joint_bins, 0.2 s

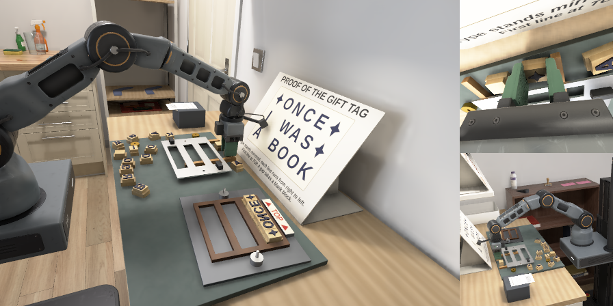R joints -6 49 67 0 64 13, 636 60 38, 0 0 -100, -12 -99 0, 27. Torso joints 458. Base. Camera 303 -653 421, 38 81 -45, 92 -39 8

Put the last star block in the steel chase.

128 123 125 128 136 127 49 128 128 128 128
